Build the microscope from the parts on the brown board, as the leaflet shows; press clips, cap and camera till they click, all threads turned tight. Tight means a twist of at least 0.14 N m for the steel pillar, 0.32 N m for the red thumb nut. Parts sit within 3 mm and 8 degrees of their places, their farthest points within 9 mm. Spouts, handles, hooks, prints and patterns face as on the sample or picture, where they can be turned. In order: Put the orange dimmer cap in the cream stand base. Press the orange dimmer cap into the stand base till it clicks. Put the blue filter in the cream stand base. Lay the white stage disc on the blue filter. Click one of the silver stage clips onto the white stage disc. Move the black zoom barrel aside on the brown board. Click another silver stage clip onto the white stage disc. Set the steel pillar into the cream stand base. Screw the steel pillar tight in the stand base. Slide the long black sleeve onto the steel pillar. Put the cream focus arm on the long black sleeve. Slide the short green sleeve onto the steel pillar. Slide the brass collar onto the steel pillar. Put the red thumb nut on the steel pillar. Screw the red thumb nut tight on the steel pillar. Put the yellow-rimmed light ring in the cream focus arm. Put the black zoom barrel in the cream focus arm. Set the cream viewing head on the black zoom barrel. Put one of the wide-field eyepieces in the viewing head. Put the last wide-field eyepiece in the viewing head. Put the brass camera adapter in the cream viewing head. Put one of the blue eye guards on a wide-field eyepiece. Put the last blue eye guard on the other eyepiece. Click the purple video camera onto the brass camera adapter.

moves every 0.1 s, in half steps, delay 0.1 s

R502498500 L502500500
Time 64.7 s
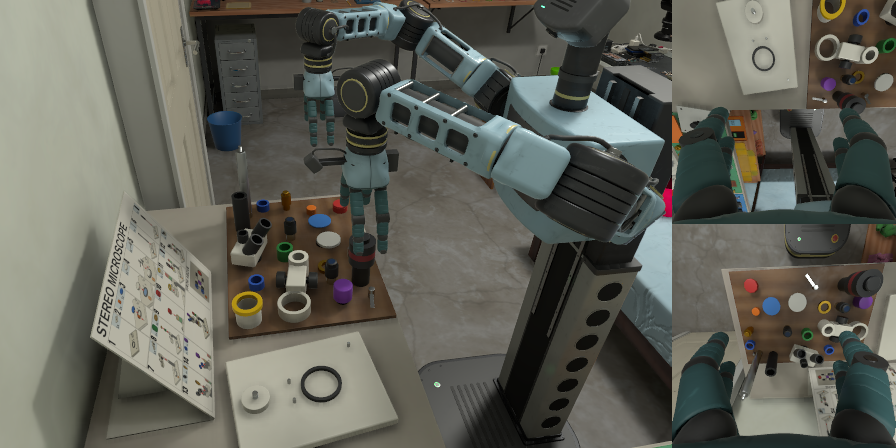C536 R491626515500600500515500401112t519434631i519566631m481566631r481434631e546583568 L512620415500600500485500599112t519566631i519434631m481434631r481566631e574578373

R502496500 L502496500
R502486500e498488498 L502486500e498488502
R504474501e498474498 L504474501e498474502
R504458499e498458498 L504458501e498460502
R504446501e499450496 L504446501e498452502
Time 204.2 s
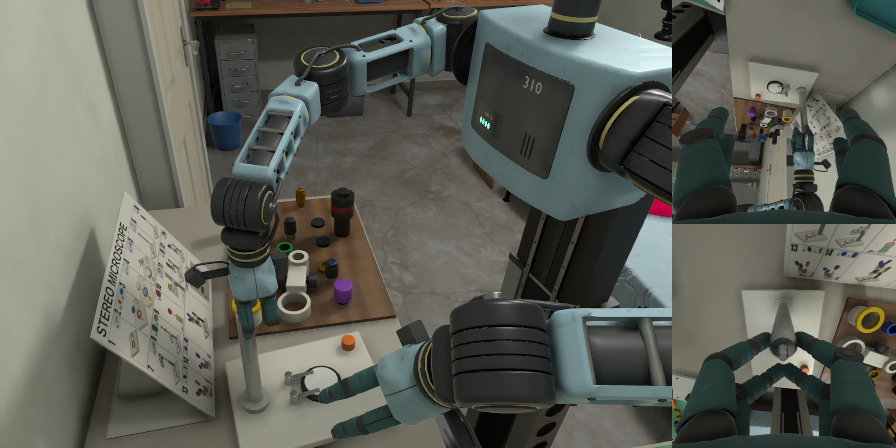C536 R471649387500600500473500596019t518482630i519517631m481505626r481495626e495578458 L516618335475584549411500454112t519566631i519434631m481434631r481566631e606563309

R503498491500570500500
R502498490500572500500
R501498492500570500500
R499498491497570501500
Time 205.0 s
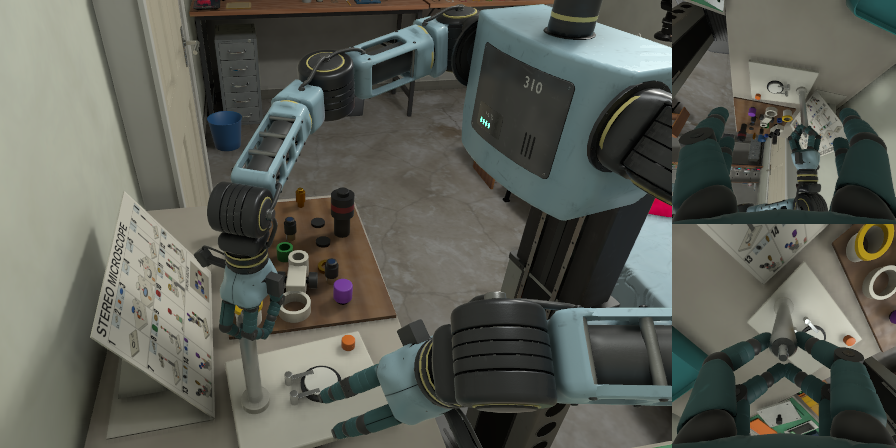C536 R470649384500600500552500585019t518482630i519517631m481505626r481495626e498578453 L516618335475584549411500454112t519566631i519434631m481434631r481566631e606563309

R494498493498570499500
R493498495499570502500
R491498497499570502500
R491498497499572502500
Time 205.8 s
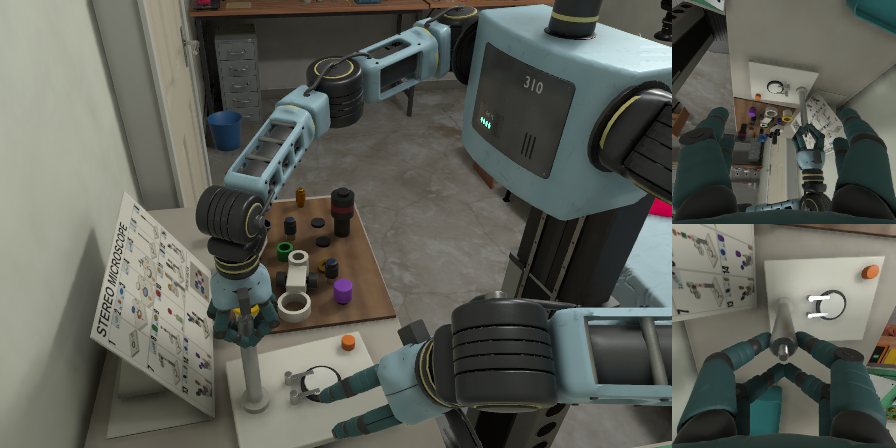C536 R467649381500600500598500518019t518482630i519517631m481505626r481495626e501579448 L516618335475584548411500454112t519566631i519434631m481434631r481566631e606563309

R489498502499570502500
R490498505499570502500
R490498505499570502500i500454465
R489498507499570502500
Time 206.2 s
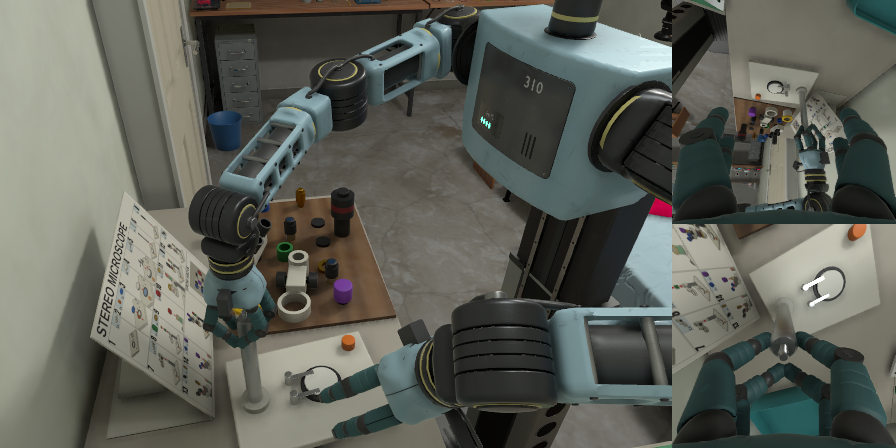C536 R465649381500600500597500477019t518482630i519517631m481505626r481495626e502579447 L516618335475584549411500454112t519566631i519434631m481434631r481566631e606563309

R490498509499572502500
R490498509499572502500
R489498511500572500500
R491498512500570500500
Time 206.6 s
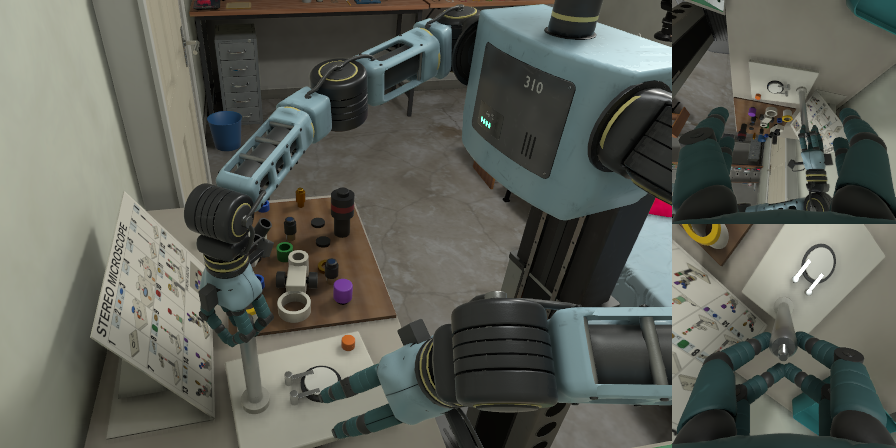C536 R463649382500600500579500439019t518482630i519517631m481505626r481495626e502579447 L516618335475584549411500454112t519566631i519434631m481434631r481566631e606563309

R493498512500570500500
R493498512502570501500
R494498515502572501500
R494498515501572503500
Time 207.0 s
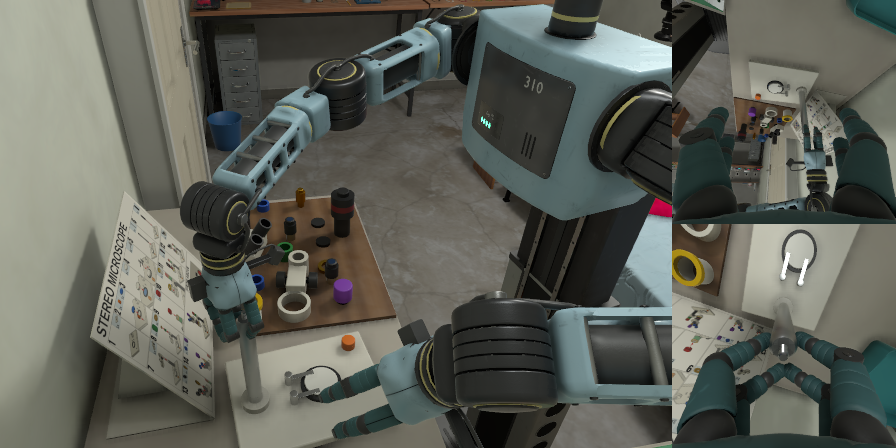C536 R462649383500600500549500413019t517482630i519517631m481505626r481495626e502579448 L516618335475584548411500454112t519566631i519434631m481434631r481566631e606563309

R504498501500480500500
R503498497498456499500
hold
hold
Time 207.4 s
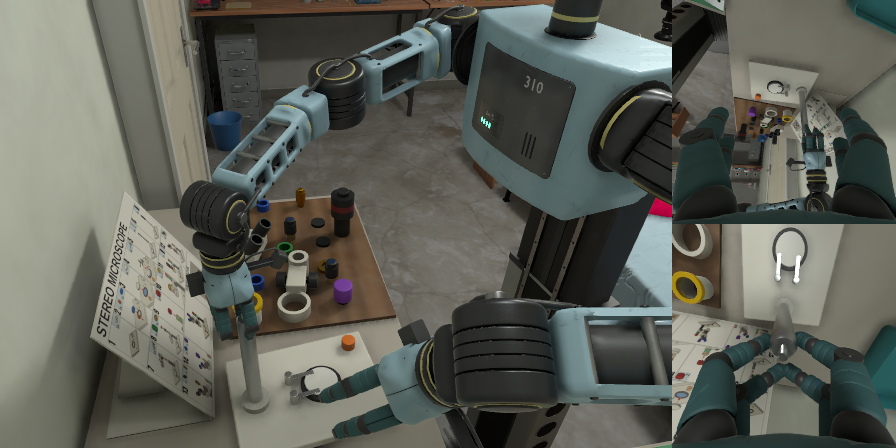C536 R462649383501600500550499413019t517482630i519517631m481505626r481495626e502579448 L516618335475584549411500454112t519566631i519434631m481434631r481566631e606563309

hold
R502498507501516503500t501532482i499454464
R500498511501530503500i499454464
R500498511501528503500i499454464
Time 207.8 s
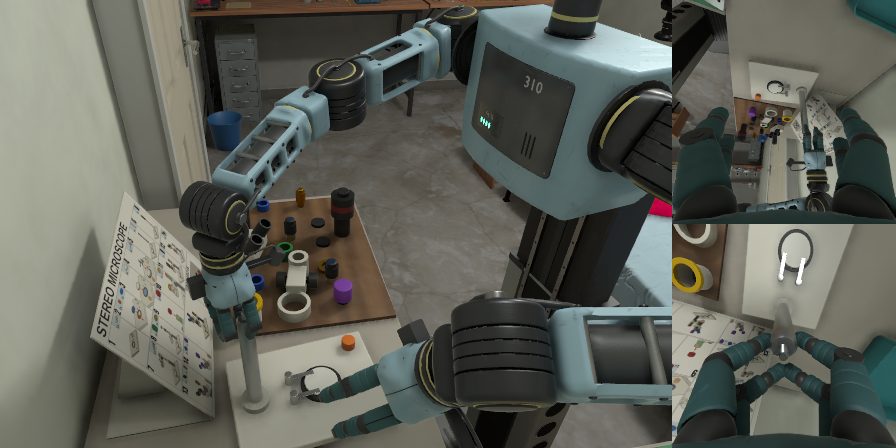C536 R462649383500600500549500413019t518482630i519517631m481505626r481495626e501579449 L516618335475584549411500454112t519566631i519434631m481434631r481566631e606563309

Ri499454464
Ri498454464
Ri498454464
Ri498454464
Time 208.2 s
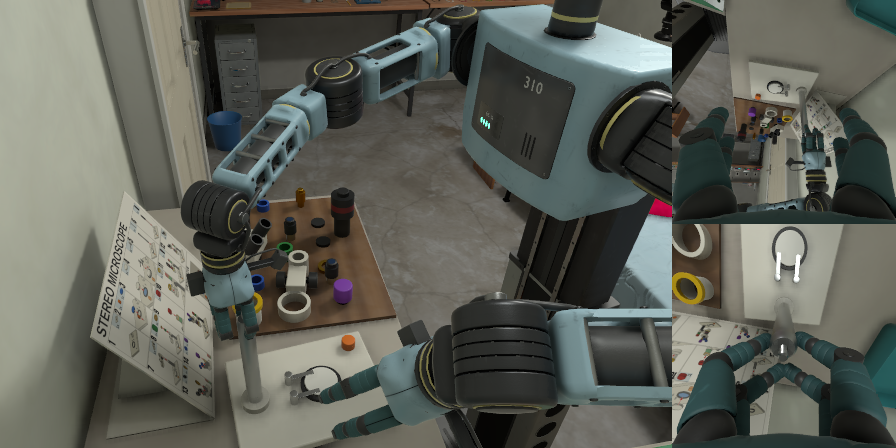C536 R462649384500600500541500409019t517482630i519517631m481505626r481495626e501579449 L516618335475584549411500454112t519566631i519434631m481434631r481566631e606563309

Ri498454464
Rt501517493i499473486m500483490r500517490
Rt500499500i500499500m500499500r500499500
R502496507t500498500i500502500m500502500r500498500
R502494505t500496500i500503500m500504500r500496500
R502488505t501493500i500506499m500511501r500490501
R503474503i500506499m500513503r500487503
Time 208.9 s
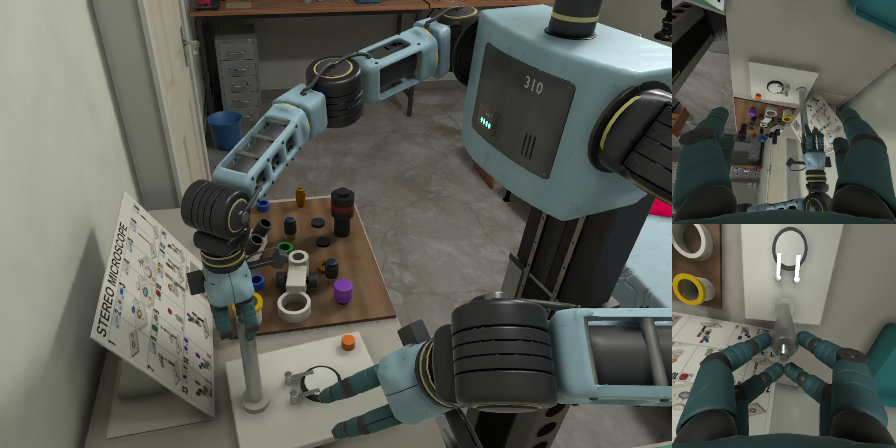C536 R462648384499600500540500408027t517479630i519522632m481508627r481492627e500579450 L516618335475584549411500454112t519566631i519434631m481434631r481566631e606563309

R503458503t501498501i500504500m500513504r500487504
R503444503i500501500m500510503r500490503
R503442503
R502446505m500504501r500496501
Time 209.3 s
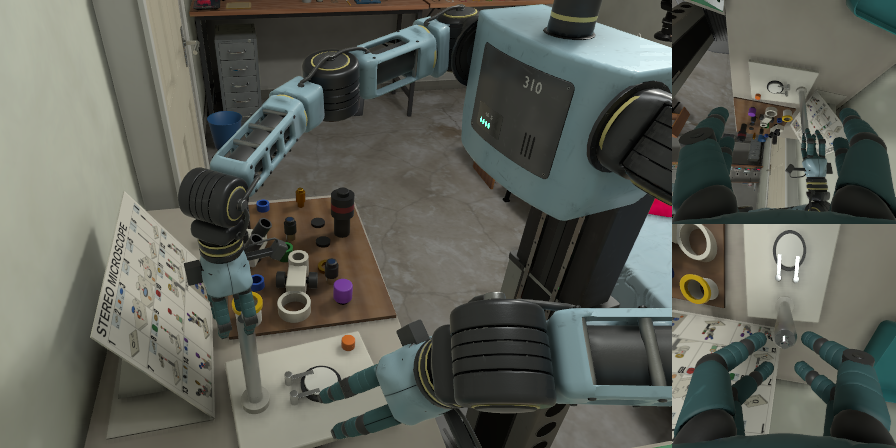C536 R462642384499600500540501408035t518475631i519526631m481522630r481478630e499575452 L516618335475584549411500454112t519566631i519434631m481434631r481566631e606563309

R502462505
R502478505t500499500
hold
hold
